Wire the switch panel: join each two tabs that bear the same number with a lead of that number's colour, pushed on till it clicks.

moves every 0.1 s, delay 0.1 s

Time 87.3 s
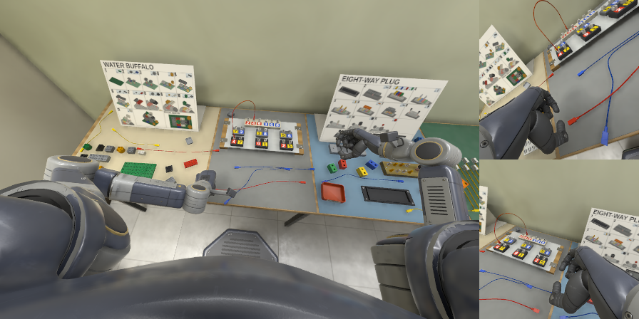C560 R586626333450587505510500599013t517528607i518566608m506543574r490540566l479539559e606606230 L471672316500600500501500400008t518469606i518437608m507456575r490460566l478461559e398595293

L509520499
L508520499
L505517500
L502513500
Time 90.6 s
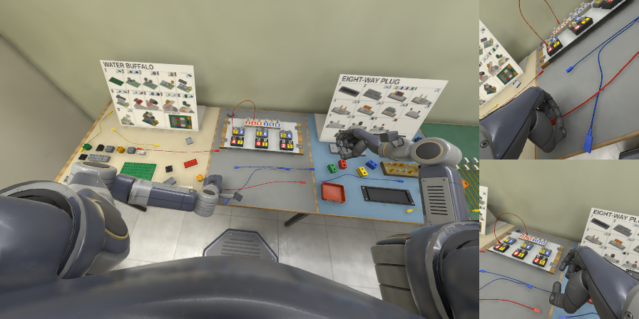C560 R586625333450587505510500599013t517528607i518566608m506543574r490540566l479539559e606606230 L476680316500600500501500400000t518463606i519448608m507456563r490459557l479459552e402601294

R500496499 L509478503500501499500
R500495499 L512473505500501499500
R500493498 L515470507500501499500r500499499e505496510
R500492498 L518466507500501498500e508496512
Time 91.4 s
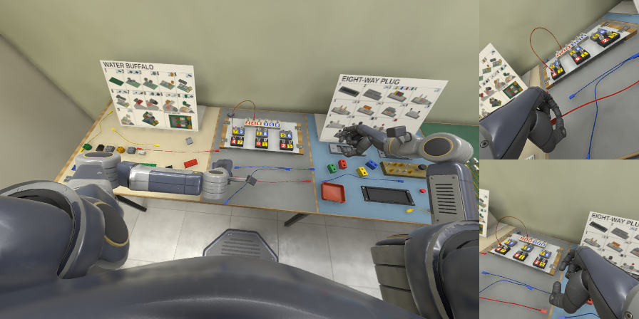C560 R586620333450587505510500599013t517528607i518566608m506543574r490540566l479539559e608604231 L489656322504600499498500400000t518463606i519448608m507455563r490458556l478458551e408599300

R500488499 L527456511500501497500e524495520
R499489498 L527456512500502497500e527492521
R499489498 L527455512500502497500e528488522
R500491499 L525454511e528484523
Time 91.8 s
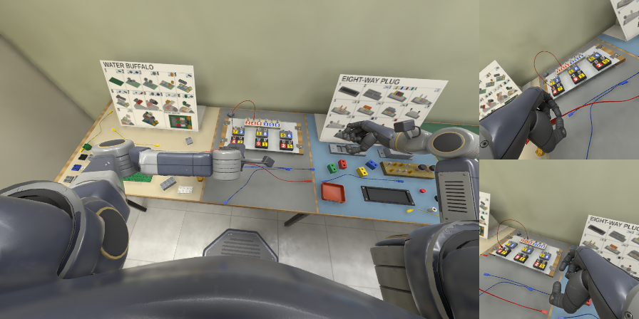C560 R586615332450587505510500599013t517528607i518566608m506543574r490540566l479539559e611601231 L503634327508600499495499400000t518463606i519448608m507455563r490458556l478458551e421595312

R500493499 L524454510500501498500e528481521
L522453509501502497500e526480518
L520452508501502497500e524477517
R499501498 L518452508500501498500e524474516
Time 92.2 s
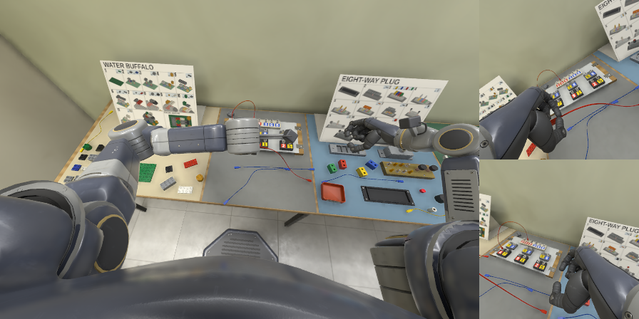C560 R587613332450587505510500599013t517528607i518566608m506543574r490540566l479539559e611600232 L512616331511599499493500400000t518463606i519448608m507455563r490458556l478458551e431589318

R499504498 L516451507500501498500e521469515
R499507499 L514450506500501498500e515456515
R499509499 L513449505500501498500e509444513
R499512499 L511449505e503438509
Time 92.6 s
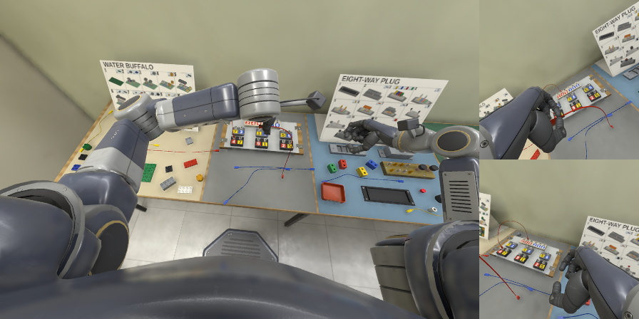C560 R586615332450587505510500599013t517528607i518566608m506543574r490540566l479539559e610602231 L521592335514599498491500400000t518463606i519448608m507455563r490458556l478458551e441567326

R499514499 L509450504500501499500e501441503
R499513499 L508454502500501499500e503453499
R499511499 L507459502500501498500e502459496
R499511499 L505465502e504469495
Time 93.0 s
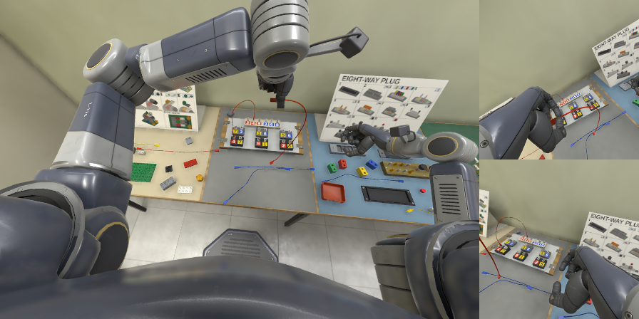C560 R587621332450587505510500599013t517528607i518566608m506543574r490540566l479539559e608604230 L525573337515599498490500400000t518463606i519448608m507455563r490458556l478458551e442548327

R499509499 L503469502t500496498i501506495r500499500e506480496
R499507499 L503475501e507486497
R499505499 L503480501500500499500
R499503499 L502485500
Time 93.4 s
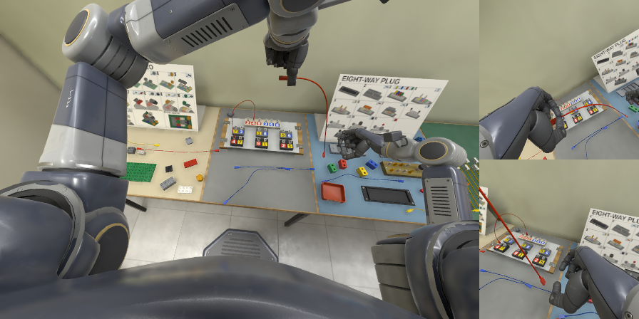C560 R587625332450587505510500599013t517528607i518566608m506543574r490540566l479539559e606606229 L528558338517599498490499401000t518463606i519448608m507455563r490457556l478458551e445537325

R498502499 L500490500
R498501499
hold
hold
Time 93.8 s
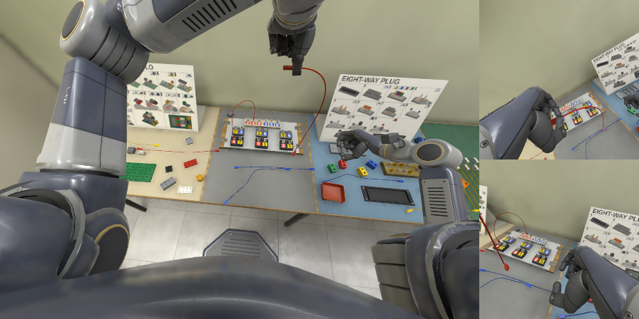C560 R586627332450587505510500599013t517528607i518566608m506543574r490540566l479539559e605607229 L529555338517598498490499401000t518463606i519448608m507455563r490457556l478458551e445535324

hold
hold
hold
L498500498
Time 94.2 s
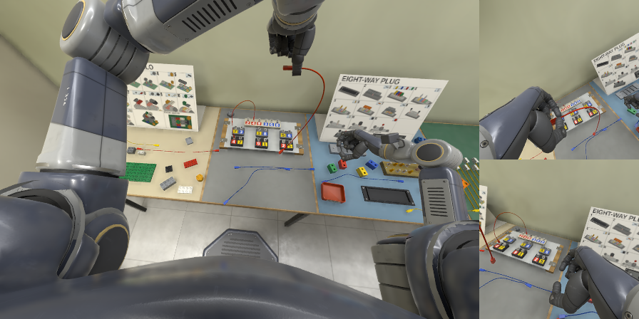C560 R586627332450587505510500599013t517528607i518566608m506543574r490540566l479539559e605607229 L529555338517598498490499401000t518463606i519448608m507455563r490457556l478458551e445536324

hold
L498499499
hold
hold
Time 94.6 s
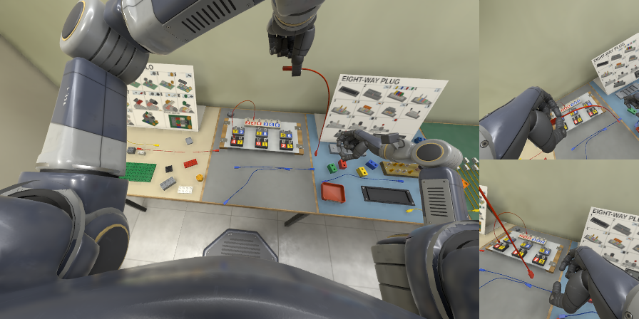C560 R586627332450587505510500599013t517528607i518566608m506543574r490540566l479539559e605607229 L528555338517598498490499401000t518463606i519448608m507455563r490457556l478458551e445536325

hold
hold
hold
hold
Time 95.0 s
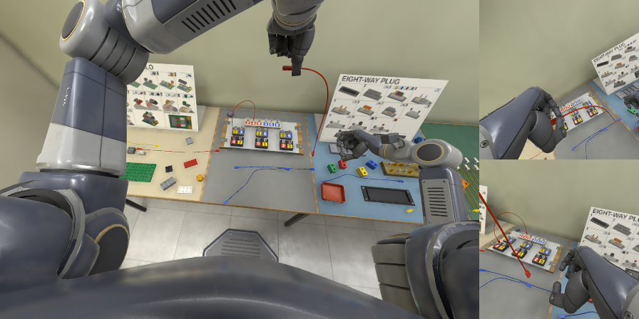C560 R586627332450587505510500599013t517528607i518566608m506543574r490540566l479539559e605607229 L528555338517598498490499401000t518463606i519448608m507455563r490457556l478458551e445536325

hold
hold
hold
hold
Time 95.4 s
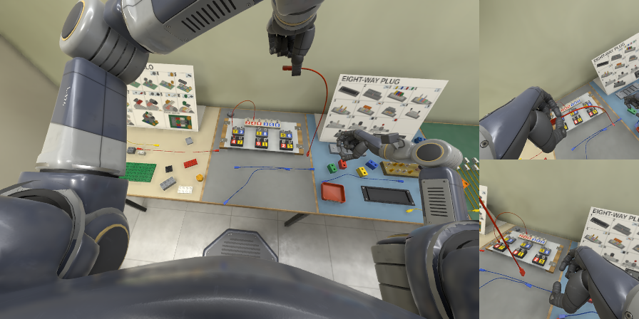C560 R586627332450587505510500599013t517528607i518566608m506543574r490540566l479539559e605607229 L528555338517598498490499401000t518463606i519448608m507455563r490457556l478458551e445536325

hold
hold
hold
hold
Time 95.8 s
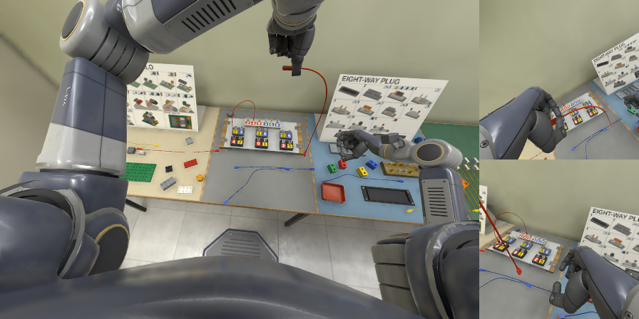C560 R586627332450587505510500599013t517528607i518566608m506543574r490540566l479539559e605607229 L528555338517598498490499401000t518463606i519448608m507455563r490457556l478458551e445536325

hold
hold
hold
hold
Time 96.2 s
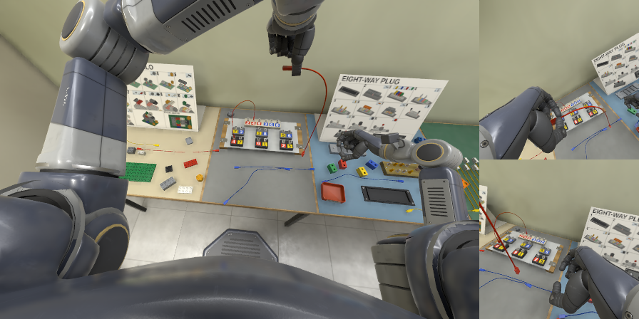C560 R586627332450587505510500599013t517528607i518566608m506543574r490540566l479539559e605607229 L528555338517598498490499401000t518463606i519448608m507455563r490457556l478458551e445536325

hold
hold
Lt501496499i502507495
hold
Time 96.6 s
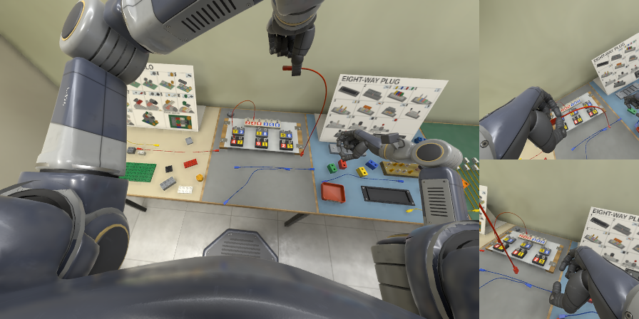C560 R586627332450587505510500599013t517528607i518566608m506543574r490540566l479539559e605607229 L528555338517598498490499401000t518463606i519448608m507455563r490457556l478458551e445536325

hold
hold
Lt500494497i497504498
hold
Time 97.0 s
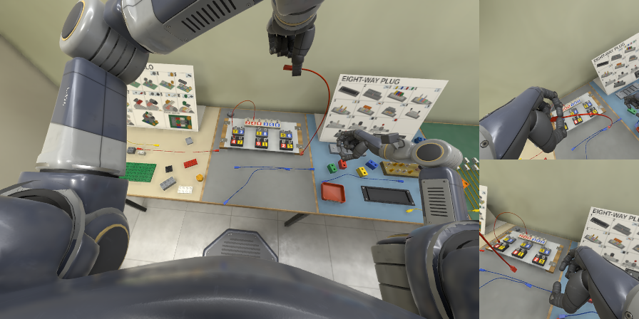C560 R586627332450587505510500599013t517528607i518566608m506543574r490540566l479539559e605607229 L528555338517598498490499401000t518464607i523449607m507455563r490457556l478458551e445536325

hold
hold
hold
hold
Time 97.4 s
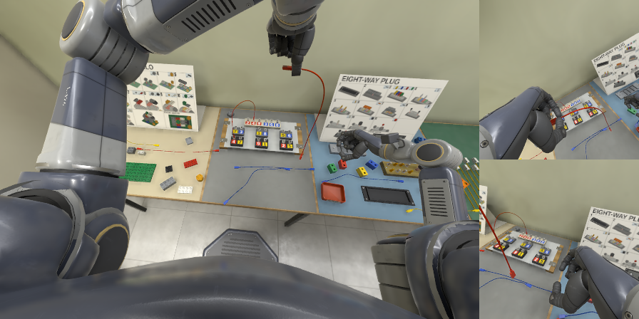C560 R586627332450587505510500599013t517528607i518566608m506543574r490540566l479539559e605607229 L528555338517598498490499401000t517463606i519448608m507455563r490457556l478458551e445536324

hold
hold
hold
hold
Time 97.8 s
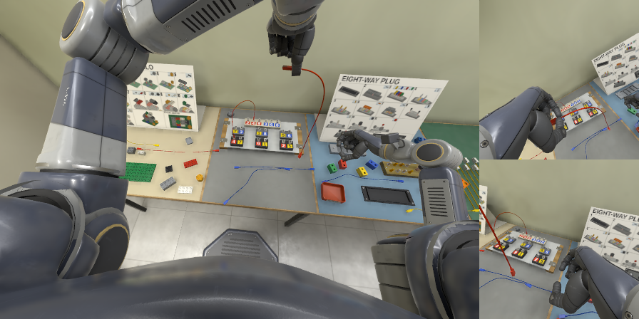C560 R586627332450587505510500599013t517528607i518566608m506543574r490540566l479539559e605607229 L528555338517598498490499401000t517463606i519448608m507455563r490457556l478458551e445536325

hold
hold
hold
hold
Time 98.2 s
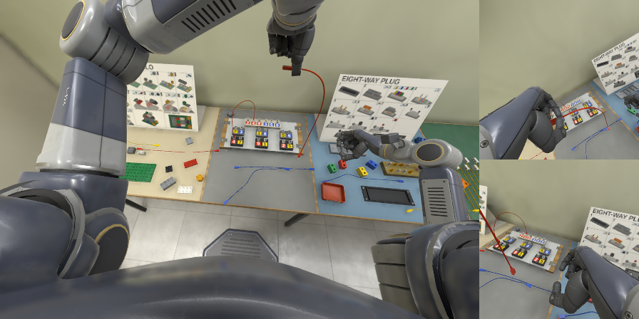C560 R586627332450587505510500599013t517528607i518566608m506543574r490540566l479539559e605607229 L528555338517598498490499401000t517463606i519448608m507455563r490457556l478458551e445536325

hold
hold
hold
hold
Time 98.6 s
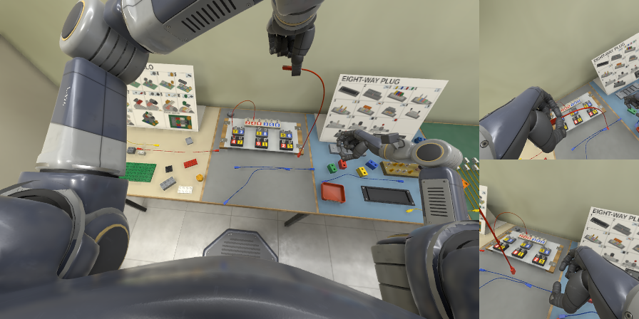C560 R586627332450587505510500599013t517528607i518566608m506543574r490540566l479539559e605607229 L528555338517598498490499401000t517463606i519448608m507455563r490457556l478458551e445536325

R493502500500498500500
R486506502499495500500
R476511505499491500500
R467515506499488500500
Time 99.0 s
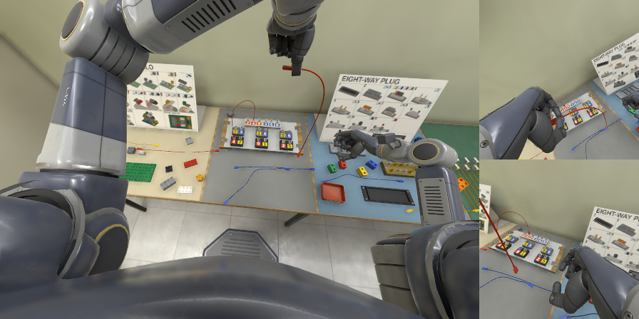C560 R584628333450587503507500600013t517528607i518566608m506543574r490540566l479539559e605607231 L528555338517598498490500401000t517463606i519448608m507455563r490457556l478458551e445536325

R462517507499486500500e501501519
R461516506499486500500e501500520
R463512503499490500500e498503516
R466508499500494500500e496505511
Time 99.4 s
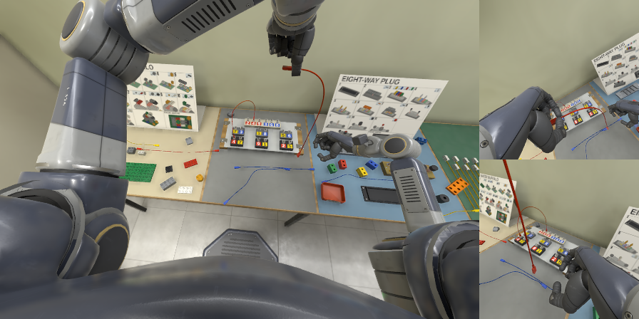C560 R567636336451586490485502599013t517528607i518566608m506543574r490540566l479539559e605609240 L528555338517598498490499401000t517463606i519448608m507455563r490457556l478458551e445536324

R472503496500497500500
R479500495
R485498496
R491499498
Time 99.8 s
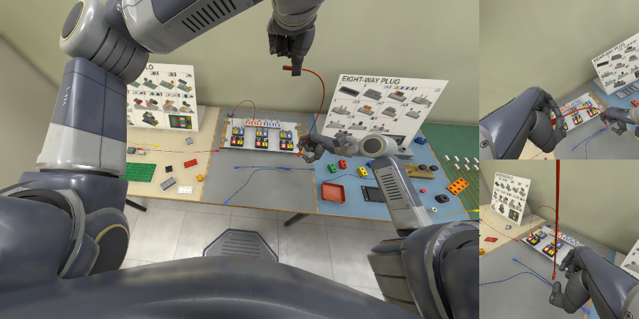C560 R556637335451586488481503598013t517528607i518566608m506543574r490540566l479539559e603610241 L529555338517598498490500401000t517463606i519448608m507455563r490457556l478458551e446536324

hold
hold
hold
hold
R498500499501502498500
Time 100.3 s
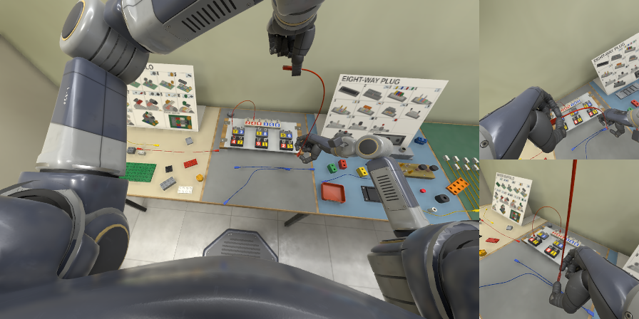C560 R555637334451586488481503598013t517528607i518566608m506543574r490540566l479539559e603610241 L529555338517598498490499401000t517463606i519448608m507455563r490457556l478458551e445536324

R498500499501505498500t500505500i500496500
R498500499501504499500i500495500
Ri500495500
Ri500495500
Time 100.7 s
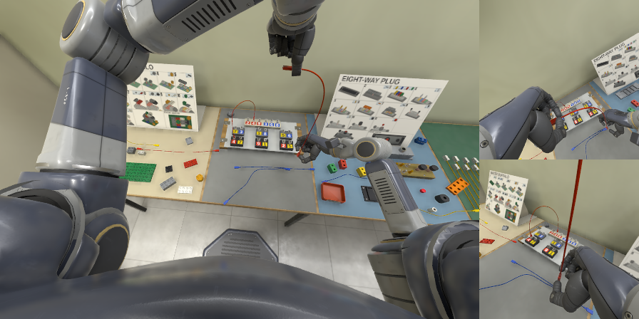C560 R554638335452587491485502599008t517531607i518564608m506543574r490540566l479539559e602611240 L529555338517598498490499401000t517463606i519448608m507455563r490457556l478458551e446536324

Rt500501500i501495500
R499499499t500501500i501495500
Rt500503500i501495500
Rt500503500i500495500
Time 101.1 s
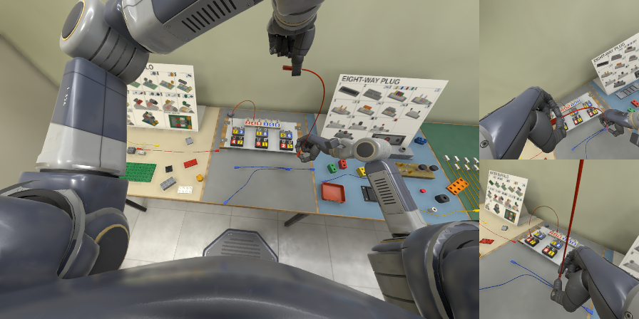C560 R554638335452587491485502599003t517533607i519558608m506543574r490540566l479539559e602611240 L529555338517598498490499401000t517463606i519448608m507455563r490457556l478458551e445536324

Rt500500499i500499499
Rt500501498i500498498m500500499r500500499
Rt501504497i501496497m500500497r500500497l500500497
Rl501500497
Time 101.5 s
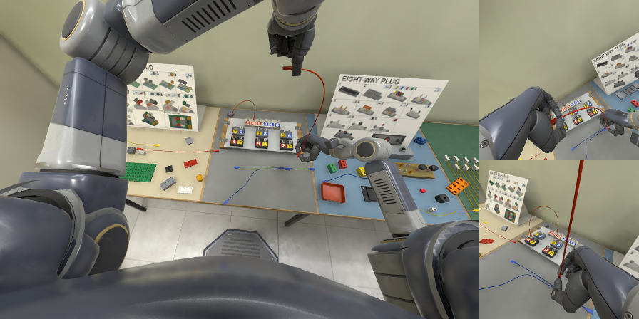C560 R554638335452587491485502599001t517534606i519556608m506543574r490540566l479539559e602611240 L529555338517598498490499401000t517463606i519448608m507455563r490457556l478458551e445536324

Rt501504498i501495498m500500497r500500497
Rm500500497r500500497l501501498
Rm500500497l501500498
Rm500500497r500500497l500500498
Rm500500497r500500497l500500498
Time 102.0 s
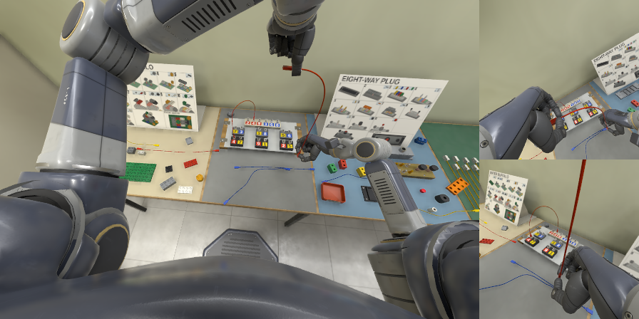C560 R554638335452587491485502599000t518534606i519555608m506544569r490540561l479540555e602611240 L529555338517598498490499401000t517463606i519448608m507455563r490457556l478458551e445536324

R499499499t500505498i501494497m500500497l500500498 L498500499t501493497i502506496
R500495499500500499500t500506497i501493496m500500497r500501497l500501498 L497503499500500498500t501493496i502507495
R501490499m500500497l500501498 L497507499500500496500
R502484499500500498500t501507497i502492496m500501498 L495512499500500494500
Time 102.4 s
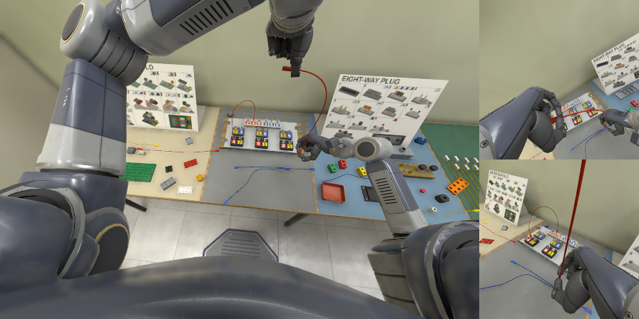C560 R555637335453588491485502599000t517535606i519555608m506544565r490540558l479540552e602611240 L528556338519598498490500401000t518463606i522448608m507455563r490457556l478458551e445536325

R504478499500500497500m500501498r499501499l500501499 L494517499499500492500t501492496
R506471499499500497500 L492523500499500490500
R507464498499499496500e519478513 L491528500499500488500e471534500
R508459498500499495500r500502499e521473515 L490533500499500485500e466541497
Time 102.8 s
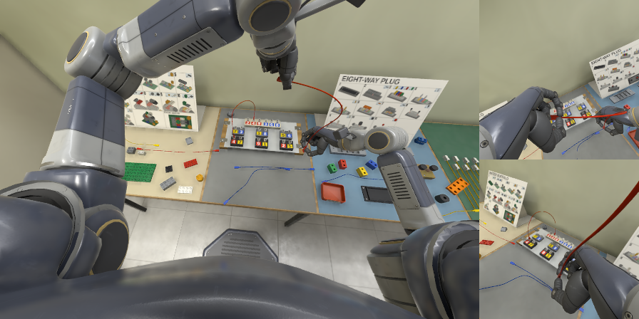C560 R557626334456589490486503599000t517534606i520555608m506545563r490541557l478541551e606607243 L526565339532595497490500401000t517463606i523449608m507455563r490457556l478458551e438546326

R509455498500500495500e520470517 L490537499498500484500e465548491
R508453499499500494500e519467520 L493538499498500485500e469551489
R506452499499499493500e518463523 L496538499499500486500e474550484
R504452499499499492500e516459525 L500539498499500487500e479548482
